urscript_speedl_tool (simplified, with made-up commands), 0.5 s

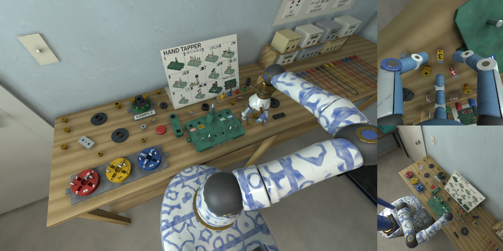R 313 621 489, 1 100 1, -77 0 64, 49, tips 0 -32 146, 29 17 147, -28 16 146. Base. Head -22 55. Camera 675, 0 82 57, 100 0 0

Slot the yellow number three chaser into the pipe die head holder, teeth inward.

speedl(in_tool([-0.001, -0.001, 0.051, 0.00, 0.00, -0.02]), a=5)
rq_move(167)
set_thumb([0.000, 0.000, 0.000])
set_index([0.000, 0.000, 0.000])
set_middle([0.000, 0.000, 0.000])
set_base([0.000, 0.000, 0.000])
set_head([0.00, 0.00])
